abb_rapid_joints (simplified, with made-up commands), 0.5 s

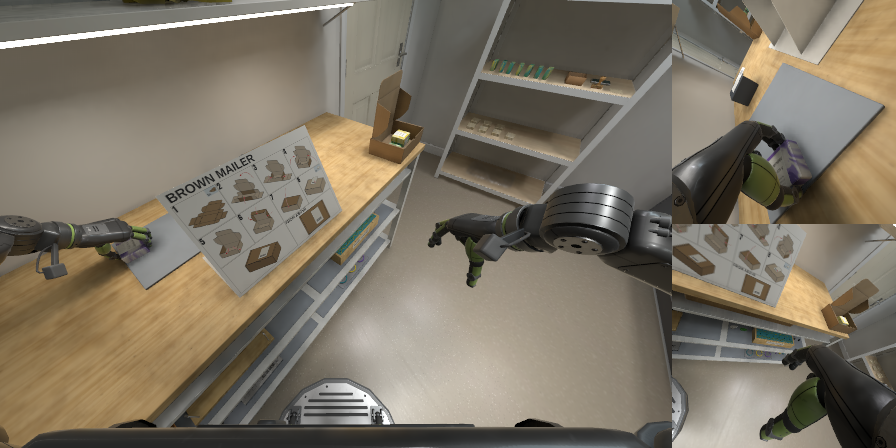R joints 60 77 -51 141 72 -77 43, 352 -236 1035, -8 -3 -100, 94 34 -8, 91, tips 15 -6 124, 24 100 126, 6 99 125, -10 40 66, -21 40 59. L joints 80 75 -107 55 146 -45 -98, 485 595 886, 21 20 -96, -70 72 0, 57, tips 15 -11 125, 24 -83 125, 6 -83 125, -10 -40 63, -21 -40 56. Torso joints 456. Base. Head 0 48. Camera 101 1 1423, 67 0 -74, 0 -100 0
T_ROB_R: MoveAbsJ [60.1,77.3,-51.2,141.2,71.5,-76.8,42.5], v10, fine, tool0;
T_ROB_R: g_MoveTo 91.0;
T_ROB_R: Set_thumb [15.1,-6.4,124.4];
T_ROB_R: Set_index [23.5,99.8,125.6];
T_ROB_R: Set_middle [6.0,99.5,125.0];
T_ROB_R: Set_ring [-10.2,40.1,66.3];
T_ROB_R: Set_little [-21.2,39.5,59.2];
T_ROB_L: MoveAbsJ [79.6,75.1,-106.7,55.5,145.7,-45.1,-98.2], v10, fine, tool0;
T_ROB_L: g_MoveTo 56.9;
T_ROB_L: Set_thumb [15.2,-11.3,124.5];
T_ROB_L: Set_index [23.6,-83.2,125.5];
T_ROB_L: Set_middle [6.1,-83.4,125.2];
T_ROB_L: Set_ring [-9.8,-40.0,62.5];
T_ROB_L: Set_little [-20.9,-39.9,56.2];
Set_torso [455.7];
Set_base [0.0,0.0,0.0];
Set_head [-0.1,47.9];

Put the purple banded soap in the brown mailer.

T_ROB_R: MoveAbsJ [60.1,77.4,-51.1,141.3,71.7,-76.8,42.5], v10, fine, tool0;
T_ROB_R: g_MoveTo 90.6;
T_ROB_R: Set_thumb [15.1,-6.3,124.5];
T_ROB_R: Set_index [23.4,99.5,125.1];
T_ROB_R: Set_middle [5.9,99.7,125.0];
T_ROB_R: Set_ring [-10.3,39.9,66.1];
T_ROB_R: Set_little [-20.9,39.6,59.3];
T_ROB_L: MoveAbsJ [88.9,77.4,-111.7,58.8,141.2,-47.1,-93.3], v80, fine, tool0;
T_ROB_L: g_MoveTo 41.9;
T_ROB_L: Set_thumb [16.2,-31.6,121.6];
T_ROB_L: Set_index [22.8,-71.2,124.3];
T_ROB_L: Set_middle [6.0,-72.5,123.2];
T_ROB_L: Set_ring [-9.7,-40.9,56.9];
T_ROB_L: Set_little [-21.3,-40.9,52.2];
Set_base [0.1,-0.1,0.0];
